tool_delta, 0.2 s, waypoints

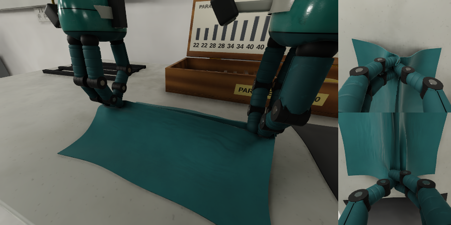R 117 97 139, 0 100 2, 38 -2 92, 0, tips 0 -4 145, 12 -2 145, -12 6 147. L -95 97 220, -1 100 -1, 37 1 93, 0, tips 0 8 145, 12 -4 146, -12 -3 147. Base. Head 22 30. Camera 155, 0 50 87, 100 0 0

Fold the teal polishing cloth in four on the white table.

R497495477500500500500t500515491i500492495m500487494 L497494477500500500500t500483492i500513494m500514493 B500500500
